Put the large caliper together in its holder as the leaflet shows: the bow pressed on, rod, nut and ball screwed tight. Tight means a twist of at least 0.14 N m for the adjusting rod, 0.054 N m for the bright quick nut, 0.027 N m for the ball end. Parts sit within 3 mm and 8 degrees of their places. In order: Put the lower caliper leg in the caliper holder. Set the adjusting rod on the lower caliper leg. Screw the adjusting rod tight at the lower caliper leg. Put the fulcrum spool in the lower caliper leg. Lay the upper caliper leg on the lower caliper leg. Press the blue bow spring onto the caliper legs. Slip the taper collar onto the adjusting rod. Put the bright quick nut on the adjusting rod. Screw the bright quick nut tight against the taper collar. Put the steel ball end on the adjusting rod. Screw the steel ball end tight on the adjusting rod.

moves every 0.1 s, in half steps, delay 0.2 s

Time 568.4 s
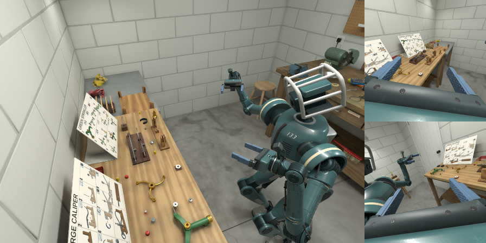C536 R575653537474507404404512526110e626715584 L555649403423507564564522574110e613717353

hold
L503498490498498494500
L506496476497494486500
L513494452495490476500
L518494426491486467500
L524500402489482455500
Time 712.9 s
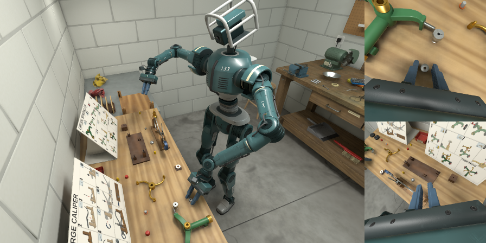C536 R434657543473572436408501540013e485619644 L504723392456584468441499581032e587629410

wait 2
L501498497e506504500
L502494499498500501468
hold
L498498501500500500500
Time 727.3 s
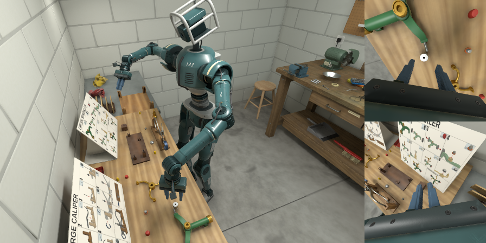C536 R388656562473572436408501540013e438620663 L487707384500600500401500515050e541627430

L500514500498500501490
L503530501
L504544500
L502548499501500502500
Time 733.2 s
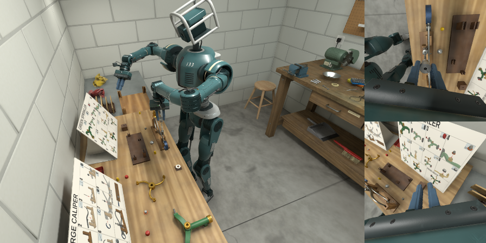C536 R388656562473572436408501540013e438620663 L463679500499600501401499489024e507612440

L502506495
L499508498
L499510498
L500510500
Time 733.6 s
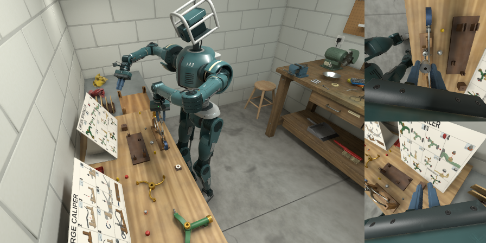C536 R388656562473572436408501540013e438620663 L464680499499600501401499489024e508612440

L500510500
L500508500
L500508500
hold
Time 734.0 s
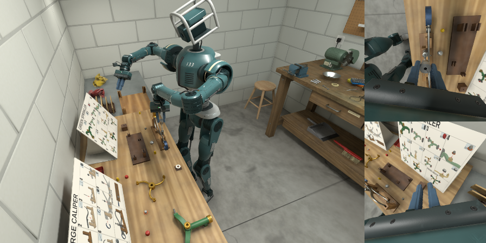C536 R388656562473572436408501540013e438620663 L464682499499600501401499489024e508614440

L500500500
hold
L500502500
L500518500
L500536500
L498544501
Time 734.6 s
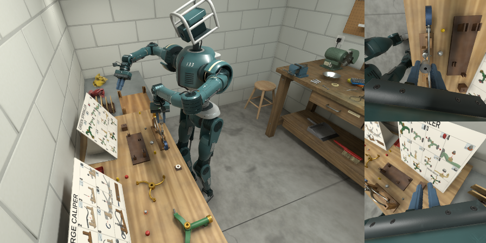C536 R388656562473572436408501540013e438620663 L464684499499600501401499489024e508615440

L501544502
L501536502
L500524500
L500512500
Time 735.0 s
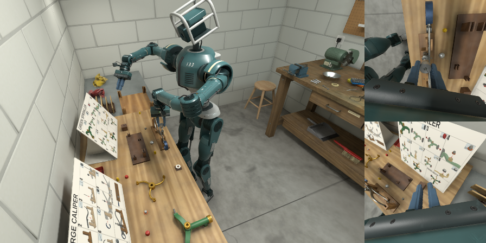C536 R388657562473572436408501540013e438620663 L464692500499600501401500489024e507620440

L500504500
hold
hold
L500500500500516500500
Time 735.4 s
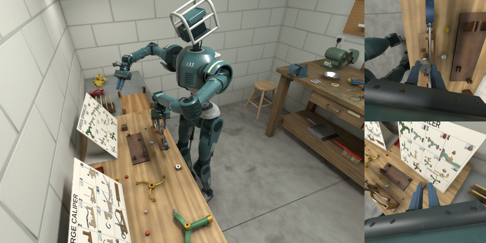C536 R388656562473572436408501540013e438620663 L464694499499600501401499489024e507621440

L500500500500544500500
L500502500500570500500
L500502500500588500500
L500502500500596500500
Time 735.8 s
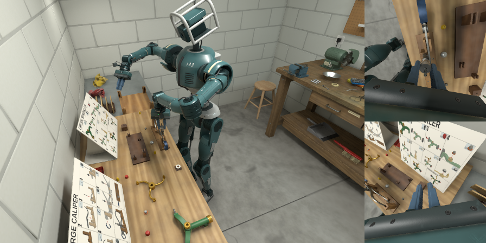C536 R388656562473572436408501540013e438620663 L464694499499600501401499517024e507620440

L500502500498600501500
L498502501499600503500
L498502501499600503500
L498504501500600500500
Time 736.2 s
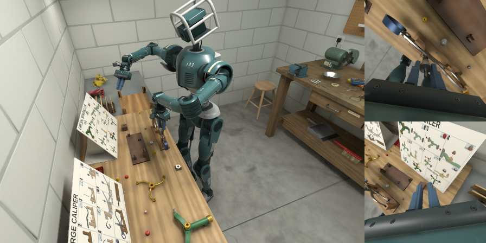C536 R388656562473572436408501540013e438620663 L464695499499600501435499576024e507619441

L498502501500600500500
L498502501499598503500
L499502503499600503500
L496502501498600501500
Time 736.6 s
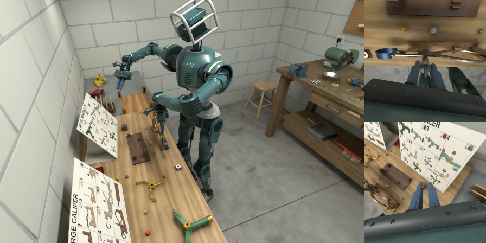C536 R388656562473572436408501540013e438620663 L464695499500600501501499600024e506617441

L496502501498600501500
L497502503501598502500
L497502503501600502500
L497502503501600502500
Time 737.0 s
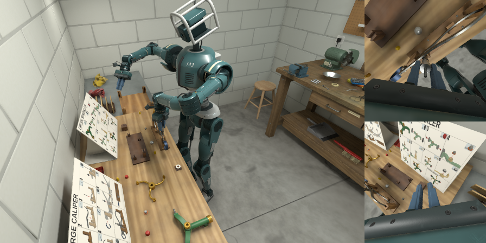C536 R388656562473572436408501540013e438620663 L464695499500600501566500575024e506616441

L497502503501598502500
L500502504501600502500
L500502504501600502500
L500502504500600500500
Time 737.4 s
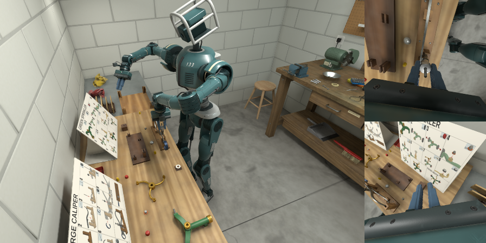C536 R388656562473572436408501540013e438620663 L464695499500600501599500514024e505614441

L500502504500600500500
L500502504501600502500
L500502504501600502500
L500502504500600500500
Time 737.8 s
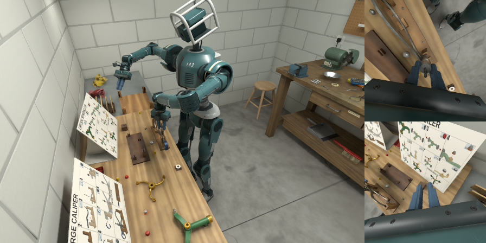C536 R388656562473572436408501540013e438620663 L464695499499600500584501446024e505613442

L499504503500600500500
L501504502502598499500
L501502502502598499500
L501502502500600500500
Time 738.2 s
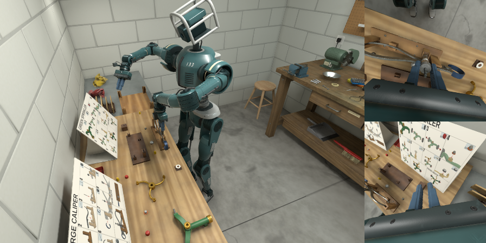C536 R388656562473572436408501540013e438620663 L464695499499600500529501404024e504612442

L501502502500600500500
L501504502501590502500
L501504502500578500500
L503502501502550499500
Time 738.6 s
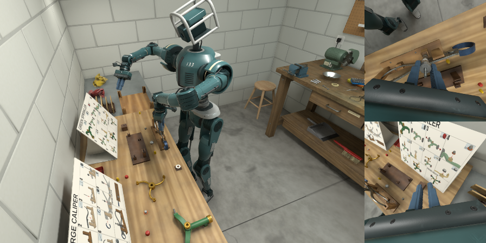C536 R388656562473572436408501540013e438620663 L464695500499600500455500411024e504610443

hold
hold
L502502499500500500500
hold
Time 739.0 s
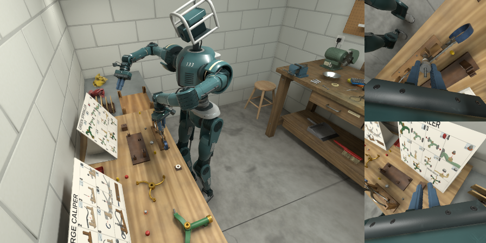C536 R388657562473572436408501540013e438620663 L464695500499600501442500418024e504610443

hold
L500502500502470499515
L500504500502440499511
L500502500502414499500
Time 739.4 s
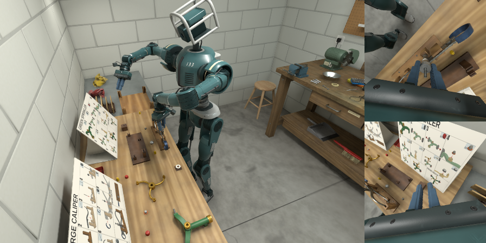C536 R388657562473572436408501540013e438620663 L464695500499600501448500415028e504610443

L500500500500400500500e500504500
L500498500500392500500
L500500500500392500500
L500500500502392499500
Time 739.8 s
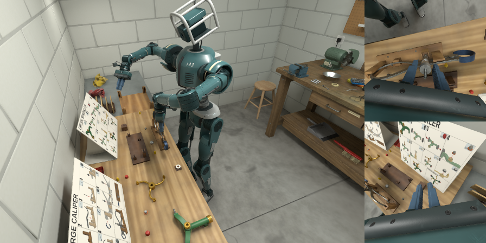C536 R388656562473572436408501540013e438620663 L464695500499600501513501401035e504612442

L500500500502390499500
L498500501502390499500e502510499
L500500500500390500500
L500500500500392500500
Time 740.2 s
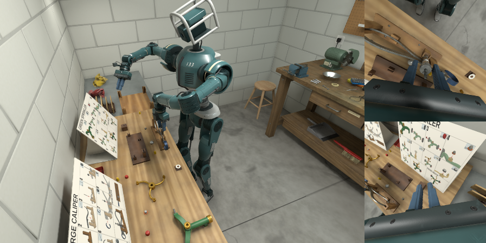C536 R388657562473572436408501540013e438620663 L464695500499600501579501439035e505615442

L500500500502390499500
L500500500502390499500
L500500500500390500500e502508499
L500500500500392500500
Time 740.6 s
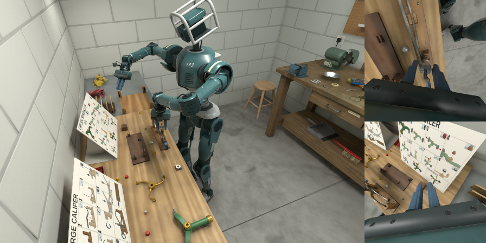C536 R388656562473572436408501540013e438620663 L464695499499600501599500512035e506618441

L500500500500392500500
L500502500502390499500
L500500500502390499500
L500500500500390500500e502510499
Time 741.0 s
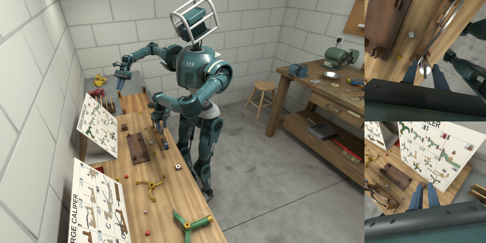C536 R388657562473572436408501540013e438619663 L464695500499600501562500579035e507620441

L500500500500390500500
L498500501500392500500
L500500500502392499500
L502500499502390499500
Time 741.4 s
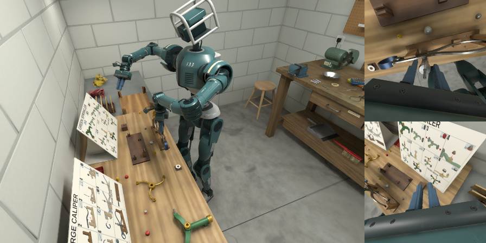C536 R388657562473572436408501540013e438620663 L464695500499600501489499599035e508623440

L500500500500390500500e504510499
L500500500500390500500
L498500501500394500500
L501500502502406499500
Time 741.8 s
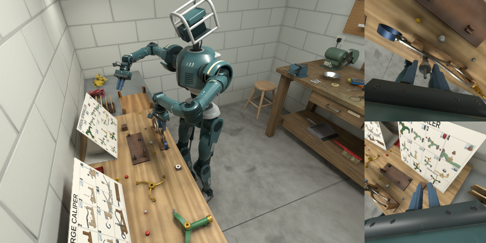C536 R388656562473572436408501540013e438620663 L464695499499600501422499562035e509626440

L500500500502428499480
L500500500500484500500
L500500500500540500500
L500500500500582500500e494480500
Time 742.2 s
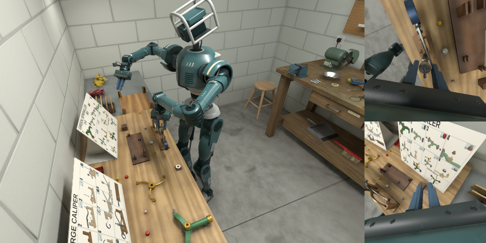C536 R388656562473572436408501540013e438620663 L464695499499600501402499521026e510629440

L500500500498602501500
L500500500498608501500
L498500501498610501500
L498500501498610501500
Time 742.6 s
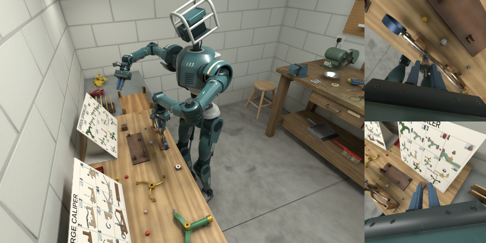C536 R388657562473572436408501540013e438620663 L464695499499600501436499576025e509626440

L498500501498610501500e491480504
L498500501498610501500
L499500503498610501500
L499500503500610500500
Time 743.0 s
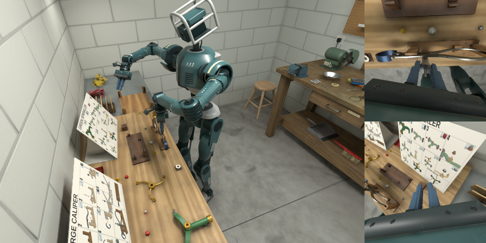C536 R388656562473572436408501540013e438620663 L464695499499600501518499598025e507622440

L499500503500610500500
L499500503500610500500e494484502
L499500503501610502500
L499500503499610503500
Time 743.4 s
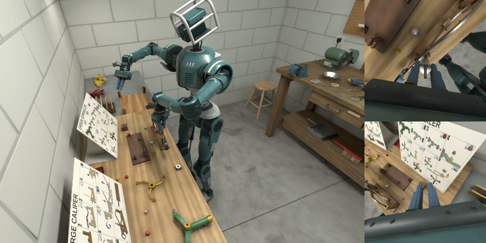C536 R388656562473572436408501540013e438619663 L464695499500600501576500565025e507619441

L499500503499610503500
L499500503500610500500e491484506
L499500503500610500500
L499500503500610500500
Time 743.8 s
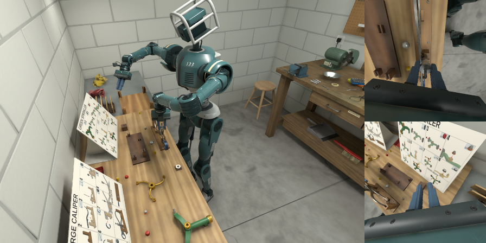C536 R388657562473572436408501540013e438619663 L464695499499600501600501492025e506616441

L499500503501610502500
L499500503501610502500e495482504
L499500503500610500500
L499500503500610500500
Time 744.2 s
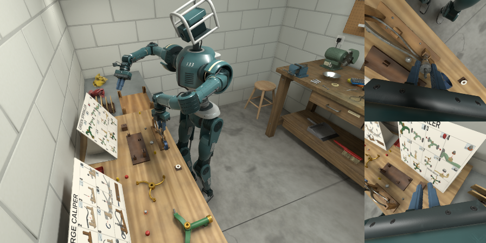C536 R388656562473572436408501540013e438620663 L464695499499600501565501424025e505614442

L501500502501610502500
L501500502501612502500
L501500502500608500500
L501500502500594500500
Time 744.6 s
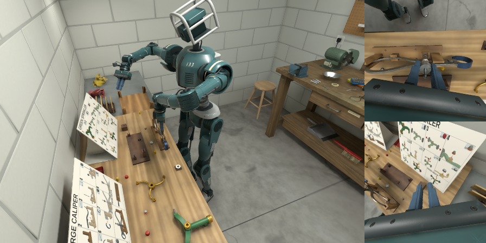C536 R388656562473572436408501540013e438620663 L464695499499600500491500400025e504611442

L501500502500576500500
L500500500500546500500
hold
hold
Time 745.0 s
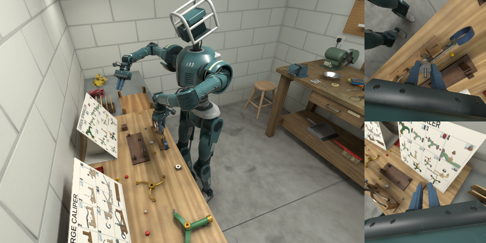C536 R388656562473572436408501540013e438620663 L464695500499600500441500419025e503611443

hold
L500500500502472499514e500496500
L500500500502440499510
L500500500500414500500
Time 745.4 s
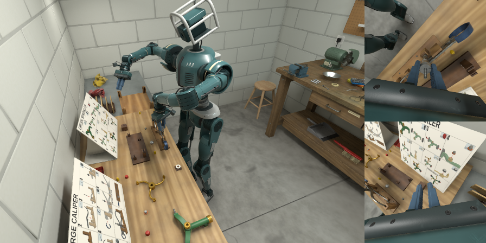C536 R388656562473572436408501540013e438619663 L464695499499600501446500416025e503610443

L500500500500400500500
L500500500500392500500
L500500500502390499500
L500500500502390499500
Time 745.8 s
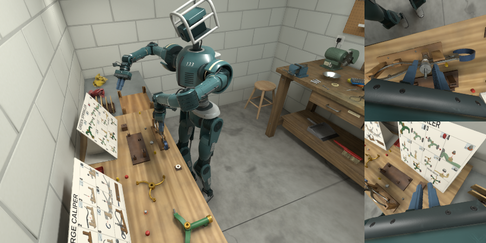C536 R388657562473572436408501540013e438619663 L464695500499600501510501401035e504612442

L500500500500392500500e502508499
L500500500500390500500
L500500500500390500500
L500498500500392500500
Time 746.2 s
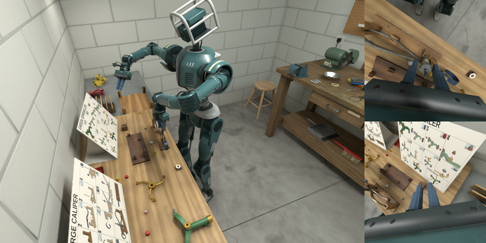C536 R387657562473572436408501540013e438620663 L464695500499600501583501445035e505614442

L500500500500390500500
L500500500500390500500e502508499
L500502500502392499500
L500500500503392501500
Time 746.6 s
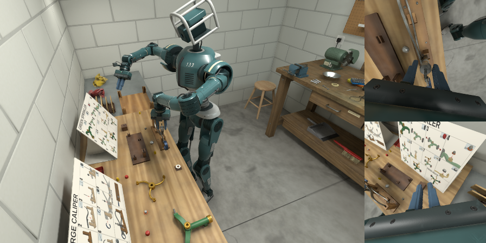C536 R388656562473572436408501540013e438620663 L464695499500600500599500510035e506617441

L500500500500390500500
L501500502500390500500
L498500501500390500500e502512499
L500500500502390499500
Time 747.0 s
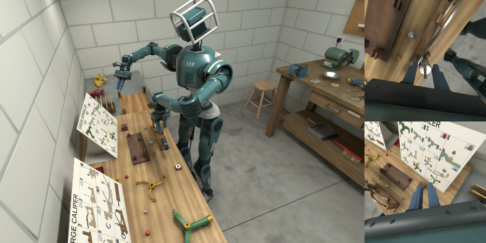C536 R388657562473572436408501540013e438619663 L464695500499600501564500577035e507620441

L500500500502392499500
L500500500500392500500
L500500500500390500500e504510499
L500500500500390500500
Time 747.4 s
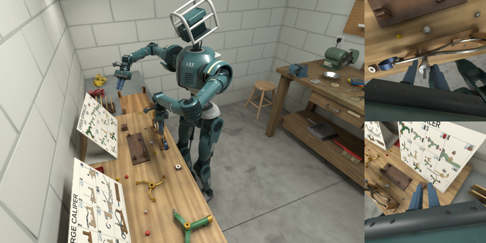C536 R388656562473572436408501540013e438620663 L464695500499600501491499600035e508623440

L500500500502390499500
L500500500502392499500
L500500500502394499500
L500500500500406500500e501510502
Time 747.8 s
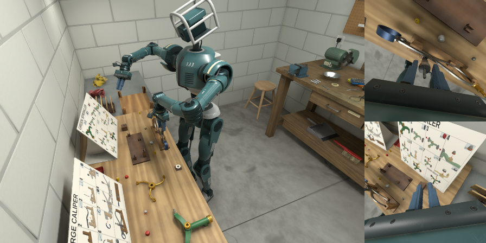C536 R388656562473572436408501540013e438620663 L464695499499600501423499564035e509627440

L500500500499428498481
L500500500500484500500
L501500502500540500500
L501500502500582500500
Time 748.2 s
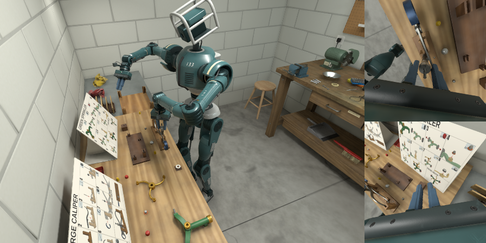C536 R388657562473572436408501540013e438620663 L464695499499600501403499523026e509628440

L500500500500602500500
L500500500500608500500e496480500
L500500500498610501500
L498500501498610501500
